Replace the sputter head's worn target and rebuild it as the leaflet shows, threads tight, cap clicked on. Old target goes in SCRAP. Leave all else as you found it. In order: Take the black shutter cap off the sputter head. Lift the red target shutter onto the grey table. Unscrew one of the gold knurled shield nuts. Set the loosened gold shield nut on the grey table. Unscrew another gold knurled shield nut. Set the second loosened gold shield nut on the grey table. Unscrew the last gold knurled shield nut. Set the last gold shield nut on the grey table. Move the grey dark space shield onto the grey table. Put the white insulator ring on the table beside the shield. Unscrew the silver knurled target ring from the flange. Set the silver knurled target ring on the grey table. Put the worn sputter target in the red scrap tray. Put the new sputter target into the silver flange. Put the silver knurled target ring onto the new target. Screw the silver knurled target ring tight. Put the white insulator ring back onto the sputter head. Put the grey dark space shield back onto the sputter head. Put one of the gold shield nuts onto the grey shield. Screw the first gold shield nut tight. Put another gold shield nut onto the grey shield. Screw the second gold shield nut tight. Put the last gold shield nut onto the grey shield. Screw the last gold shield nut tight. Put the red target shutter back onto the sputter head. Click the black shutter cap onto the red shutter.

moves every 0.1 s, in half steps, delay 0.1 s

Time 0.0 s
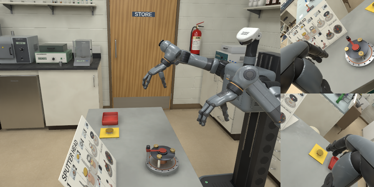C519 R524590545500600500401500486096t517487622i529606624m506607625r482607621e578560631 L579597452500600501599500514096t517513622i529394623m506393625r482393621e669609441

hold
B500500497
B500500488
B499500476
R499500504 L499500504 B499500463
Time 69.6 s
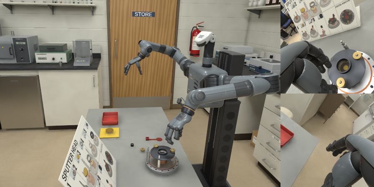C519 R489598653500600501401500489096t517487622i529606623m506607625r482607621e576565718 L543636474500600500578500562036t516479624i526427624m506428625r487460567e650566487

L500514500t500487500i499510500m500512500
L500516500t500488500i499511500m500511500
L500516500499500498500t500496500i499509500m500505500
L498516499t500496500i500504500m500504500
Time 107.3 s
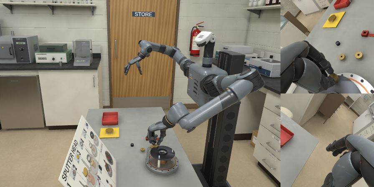C519 R489597653500600501401500489096t517487622i529606623m506607625r482607621e576565718 L524646484500600500585500447005t517464623i524442625m506442625r487460567e624561476

L497500497500618500500
L497500497500618500500
L500502500498618499500
L500502500498618499500
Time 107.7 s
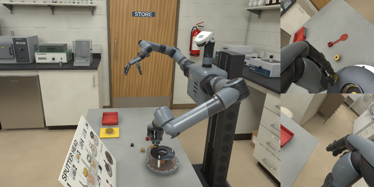C519 R489598653500600501401500489096t517487622i529606623m506607625r482607621e576565718 L523645483499600500514501401005t517464623i524442625m506442625r487460567e608570472

L500502500498618499500e404530510
L498502501496618499500
L497500503496618499500
L499502504496618499500
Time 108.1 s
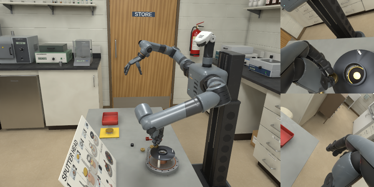C519 R489598653500600501401500489096t517487622i529606623m506607625r482607621e576565718 L523645483499600501433500426005t517464623i524442625m506442625r487460567e589577473

L499502502496620499500
L499502502496620501500
L501502502496618501500
L501502502496618501500e510472501
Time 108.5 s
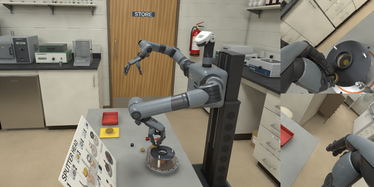C519 R489598653500600501401500489096t517487622i529606623m506607625r482607621e576565718 L523646483500600502400500506005t517464623i524442625m506442625r487460567e581577476

L500500500496618501500
L500500500495618503500
L502500499497618503500
L502498499498618501500
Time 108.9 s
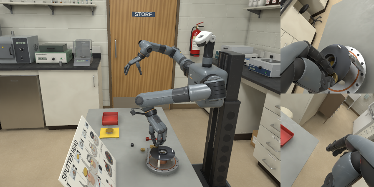C519 R489598653500600501401500489096t517487622i529606623m506607625r482607621e576565718 L523646483500600500442500581005t517464623i524442625m506442625r487460567e586571475

L501498498498618501500
L500498500499618502500
L502498501499618502500
L504498499498616501500
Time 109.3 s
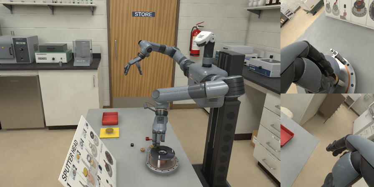C519 R489598653500600501401500489096t517487622i529606623m506607625r482607621e576565718 L523646483500600501526499597005t517464623i524442625m506442625r487460567e604566473

L502498499499606502500
L502498499501596502500e580492517
L501502498501566502500
L499506498501528504500
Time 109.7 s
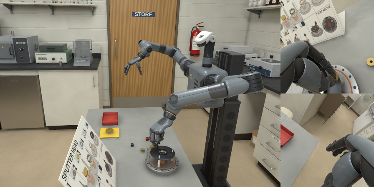C519 R489598653500600501401500489096t517487622i529606623m506607625r482607621e576565718 L524646484501600500585499552005t517464623i524442625m506442625r487460567e624563476

L499512498501500502500
L499514498502488501500
L500516500502470499500
L502516501502446499500
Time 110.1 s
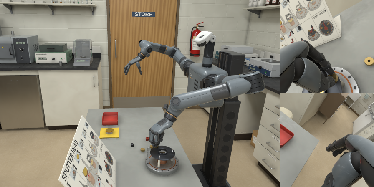C519 R489597654500600500401500489096t517487622i529606623m506607625r482607621e576565718 L523646483499600500585501552004t517464623i524444624m506443624r487460567e626563476

L502516501503420497500i500497501
L500516500503402497500
L500518500503392497500
L499518502503390497500i500496501
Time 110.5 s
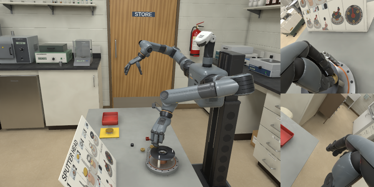C519 R489598654500600501401500489096t517487622i529606623m506607625r482607621e576565718 L523646483499600500540501591004t517464623i524445624m506443624r487460567e614565474

L499518502503390495500i500495501
L499518502503390497500i500494501e402522511
L499518502503390497500i500494502m500499502
L499518504503392497500
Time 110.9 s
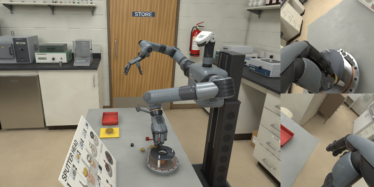C519 R489597654500600501401500489096t517487622i529606623m506607625r482607621e576565718 L523646483499600499461500592004t517464623i524444623m506443624r487460567e593569474

L499518502503392497500i501494502m500498502
L498518499502390499500i500494502
L498518499502390499500
L499518498502392499500m500498502
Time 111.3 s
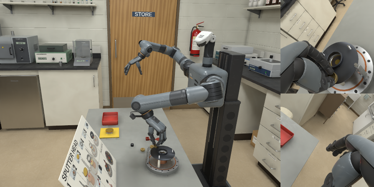C519 R489598654500600500401500489096t517487622i529606623m506607625r482607621e576565718 L523646483500600499407500536005t517464623i524443624m506443624r487460567e582574476

L501516496502392499500
L501516496502390501500i501493502e512512493
L499514496502390501500i501493503
L499514496502390501500
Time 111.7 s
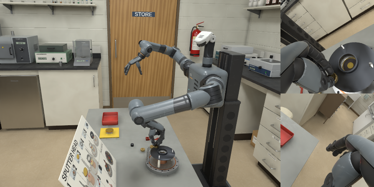C519 R489598654500600500401500489096t517487622i529606623m506607625r482607621e576565718 L523646483500600500409500458004t517464623i524443624m506443624r487460567e581578476

L502514494502390499500i501492503
L501514496501392498500m500498501
L501514496501392498500
L502514499502390501500
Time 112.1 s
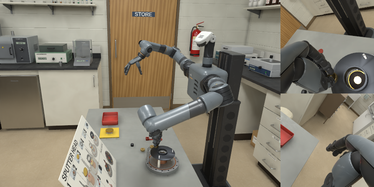C519 R489597654500600500401500489096t517487622i529606623m506607625r482607621e576565718 L523646483500600500467500406005t517464623i524443625m506442625r487460567e592577472

L502514499502390501500i501492501
L502514499502390499500
L502514501502390499500m500499500
L502514501502392499500m500499500
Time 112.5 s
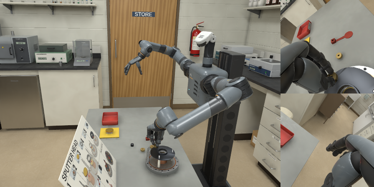C519 R489597653500600500401500489096t517487622i529606623m506607625r482607621e576565718 L524647483499600500546500411006t517464623i525442625m506442625r487460567e611569472

L502514501502396499500
L499514502502400499500
L498508501502422499500m500500501
L498498501502460499500
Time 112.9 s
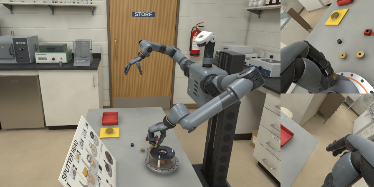C519 R489597654500600500401500489096t517487622i529606623m506607625r482607621e576565718 L524647484500600499594500466006t517464623i524442624m506442625r487460567e624560477

L498492501
Li500502500
L502496501i499506499m500501499
hold
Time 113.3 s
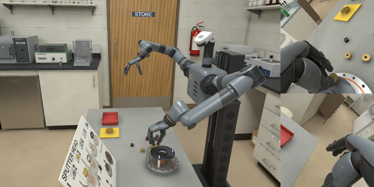C519 R489598653500600501401500489096t517487622i529606623m506607625r482607621e576565718 L524646484500600500597500476008t517464623i525437626m506442626r487460567e625557479

Li500504499
L498500499500510500500
L500500500500532500500
L501500498500560500500
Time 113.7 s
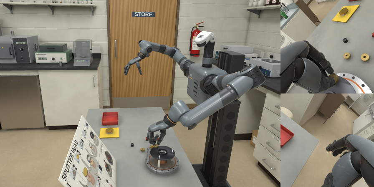C519 R489598653500600501401500489096t517487622i529606623m506607625r482607621e576565718 L524645484500600500595500470005t517464623i524442625m506443625r487460567e625557478

L501500496500590500500
L499500498500612500500
L497500497498618499500
L499500498498618499500
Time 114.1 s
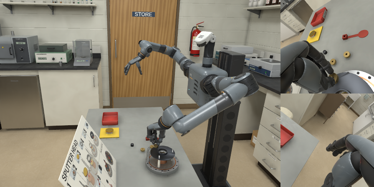C519 R489597653500600501401500489096t517487622i529606623m506607625r482607621e576565718 L524645483500600500553500415005t517464623i524442625m506443625r487460567e617565474

L500500500498618499500e403552491
L498500499498618499500
L498502499498620499500
L499504502497618497500
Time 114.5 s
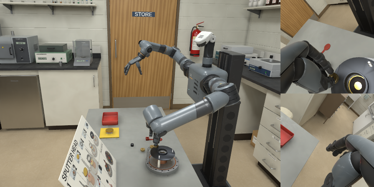C519 R489598653500600501401500489096t517487622i529606623m506607625r482607621e576565718 L523645483498600501468500405005t517464623i524442625m506443625r487460567e598576471

L499502502496618499500
L499502502496620499500e445498518
L499502502496620499500
L499502504496618501500
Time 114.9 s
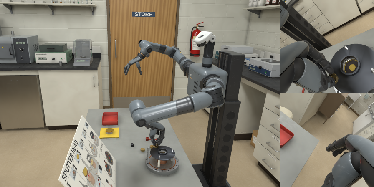C519 R489597653500600501401500489096t517487622i529606623m506607625r482607621e576565718 L523645483499600501406500466005t517464623i524442625m506443625r487460567e584579475

L499502502496618501500
L500500500496620501500
L500500500496618501500
L500500500497618503500
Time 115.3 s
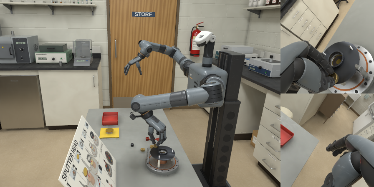C519 R489598653500600501401500489096t517487622i529606623m506607625r482607621e576565718 L523645483500600501414500552005t517464623i524442625m506443625r487460567e582576476

L500498500497618503500
L502498499498620501500
L502498499498620501500
L502498499498618501500
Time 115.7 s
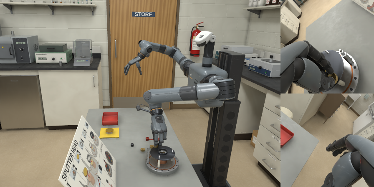C519 R489598653500600501401500489096t517487622i529606623m506607625r482607621e576565718 L523645483500600501486499599005t517464623i524442625m506443625r487460567e595570473

L502498501499618502500
L502498501499614502500
L502496499499604502500e594480519
L502498499499592502500
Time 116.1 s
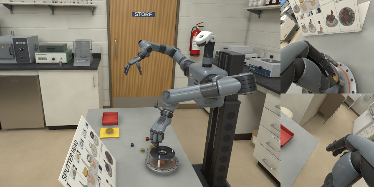C519 R489598653500600501401500489096t517487622i529606623m506607625r482607621e576565718 L524645484501600500566499575005t517464623i524442625m506443625r487460567e616563474

L499502498501560504500
L499510496
L499514498502498501500
L500514500502486501500
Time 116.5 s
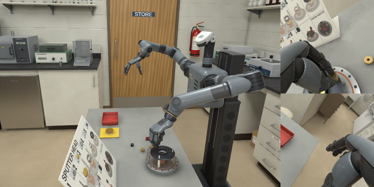C519 R489597653500600501401500489096t517487622i529606623m506607625r482607621e576565718 L523646483500600500588500547005t517464623i524443624m506443624r487460567e626562477

L502514501502464499500
L502514501503440497500
L500516500503416497500i500498500
L499516502502400499500i500497501
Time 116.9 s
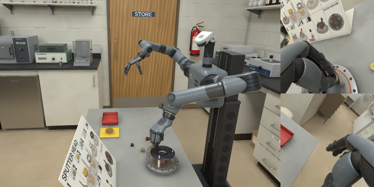C519 R489598654500600501401500489096t517487622i529606623m506607625r482607621e576565718 L523646483499600500569500573004t517464623i524444624m506443624r487460567e621563475

L501516502503392497500m500499501
L499516502503390497500e391526496
L499518502503390497500i500495501
L499518502503392497500
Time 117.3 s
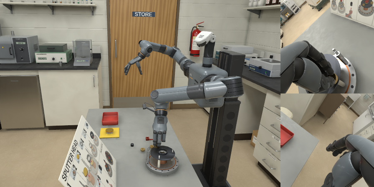C519 R489597654500600501401500489096t517487622i529606623m506607625r482607621e576565718 L523646483499600500497500600004t517464623i524444624m506443624r487460567e602568473

L499518504503392497500i500494502m500499502
L499518502503390497500
L498518501502390499500
L498518499502392499500i500494502
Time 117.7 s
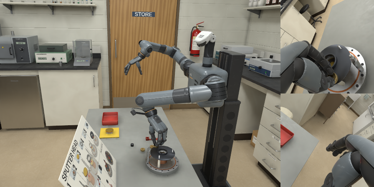C519 R489598654500600501401500489096t517487622i529606623m506607625r482607621e576565718 L523646483499600500425500567004t517464623i524444624m506443624r487460567e586573475

L498518499502392499500
L499518498502390499500e487522503
L499516496502390499500
L499516496502392501500i501493502
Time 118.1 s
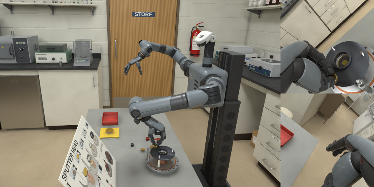C519 R489598654500600500401500489096t517487622i529606623m506607625r482607621e576565718 L523646483500600500400500492004t517464623i524444624m506443624r487460567e580578476

L499514496502392501500m500498501
L502514494502390501500
L502514494501390498500i501493502m500498501
L501512496501390498500
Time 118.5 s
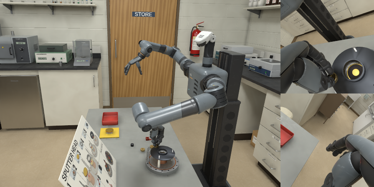C519 R489598654500600500401500489096t517487622i529606623m506607625r482607621e576565718 L523646483499600500436500423005t517464623i524443624m506442625r487460567e587580474

L501512496501390498500i501492502
L503512497502390501500i501493502
L502512499502390501500i501493502
L502512501501390498500i501493502m500500501
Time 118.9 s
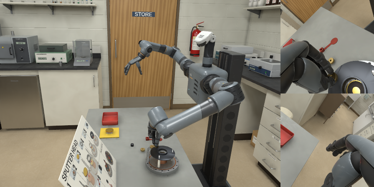C519 R489597653500600500401500489096t517487622i529606623m506607625r482607621e576565718 L524646483499600500511500401006t517464623i524442624m506441625r487460567e602575471

L502512501502392499500i501493503
L502514501502392499500
L502514501502398499500e556464521
L502516501502404499500e540468521
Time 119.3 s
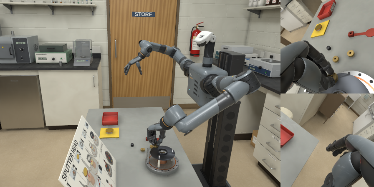C519 R489597654500600500401500489096t517487622i529606623m506607625r482607621e576565718 L524646484500600499579500439005t517464623i524443625m506442625r487460567e619563475

L499510502502428501500e520470518
L499498502502466499500e507476512
L498494501i501492501m500501500
L498494499500498500500i500499499m500501499
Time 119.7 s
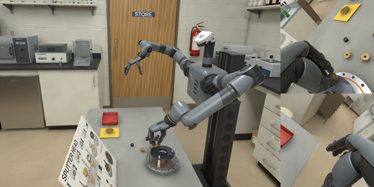C519 R489598653500600501401500489096t517487622i529606623m506607625r482607621e576565718 L524646484500600500597500476009t517464623i525437627m506441626r487460567e625556479

L500496500i500505498
L501498502500500500500i499506498
hold
L498502499501512498500t500506500i500496499m500494499
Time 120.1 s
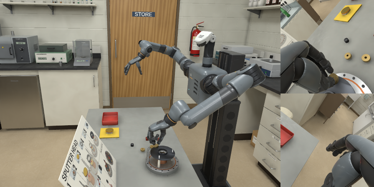C519 R489597653500600501401500489096t517487622i529606623m506607625r482607621e576565718 L524645484500600500597500476006t517464623i525441625m506442625r487460567e625556479

L498502499500534500500t500512500i501489500m500489500
L498502499500564500500i501490500
L501502498500594500500
L499500498500612500500
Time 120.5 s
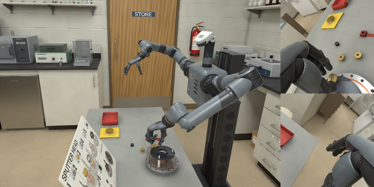C519 R489597653500600501401500489096t517487622i529606623m506607625r482607621e576565718 L524645484500600500583500444026t517474623i525432624m506432625r487460567e623560477

L497500497500618500500m500499500
L499500498498618499500
L501500498498618499500
L500500500499618498500
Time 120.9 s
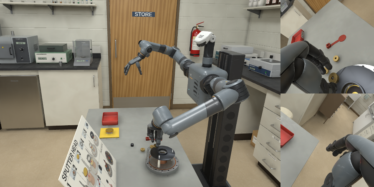C519 R489598653500600501401500489096t517487622i529606623m506607625r482607621e576565718 L523645483499600500509500400028t517476623i526431624m506431625r487460567e607572471

L500502500497618497500
L498502499496618499500e417522517
L498502501496618499500
L499502504496620499500
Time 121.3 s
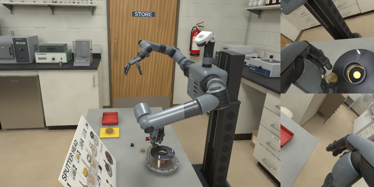C519 R489598653500600501401500489096t517487622i529606623m506607625r482607621e576565718 L523645483499600501429500430029t517476623i526431624m506431625r487460567e589580473

L501502502496620499500
L499502502496618501500
L499502502496618501500
L502502501496618501500
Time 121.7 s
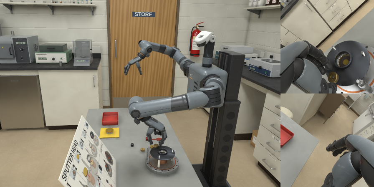C519 R489598653500600501401500489096t517487622i529606623m506607625r482607621e576565718 L523645484500600501401500511029t517476623i526431624m506431625r487460567e581580476

L502500501498618501500
L500500500498620501500
L501500498498620501500
L501498498498618501500
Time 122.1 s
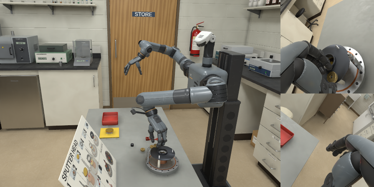C519 R489598653500600501401500489096t517487622i529606623m506607625r482607621e576565718 L523646484500600501447499585029t517476623i526431624m506431625r487460567e587574474

L502498499498618501500
L502498501499618502500
L502498501499618502500
L502496499499612502500
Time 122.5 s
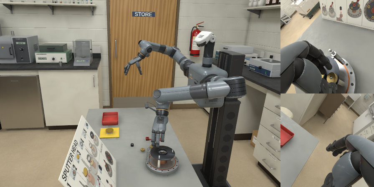C519 R489598653500600501401500489096t517487622i529606623m506607625r482607621e576565718 L523646484501600500543499590029t517476623i526431624m506431625r487460567e611565473

L502496499499604502500e590474520
L501498498501590502500
L499506498501554504500
L499516496501518502500
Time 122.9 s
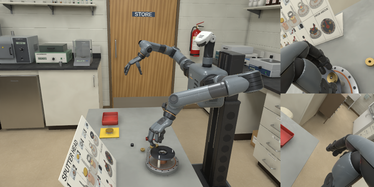C519 R489598653500600501401500489096t517487622i529606623m506607625r482607621e576565718 L524646484501600499587499550029t517476623i526431624m506431625r487460567e624562476

L499518498
L498514499
L500508500
hold
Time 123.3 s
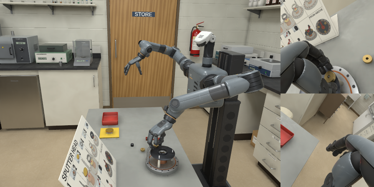C519 R489598653500600501401500489096t517487622i529606623m506607625r482607621e576565718 L523649484501600500588499547029t517476623i526431624m506431625r487460567e624562476

hold
hold
Lt500495500i500504500m500505500
L500500500
L501500498i500504500m500505500
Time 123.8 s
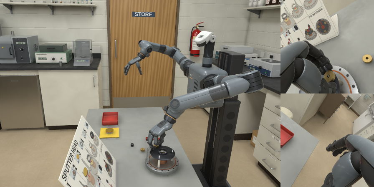C519 R489598653500600501401500489096t517487622i529606623m506607625r482607621e576565718 L523649484500600500588500547024t517474623i525433624m506433625r487460567e624562476

L501500498500496500500t500496500i500504500m500506500
L501500498500490500500t500501500i500499500m500505500
L500500500500484500500i500499500m500506500
L502502501500466500500t500498499i500502499m500501499
